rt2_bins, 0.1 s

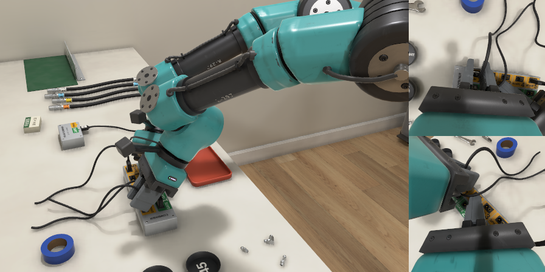R 815 -7 52, 14 84 -53, 99 -16 1, 0. L 811 59 56, 54 27 -80, 44 -90 0, 16. Camera 637 653 551, 7 -86 -50, -100 -9 1

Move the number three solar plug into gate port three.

0 128 128 128 128 128 128 254 128 128 131 128 128 128 254
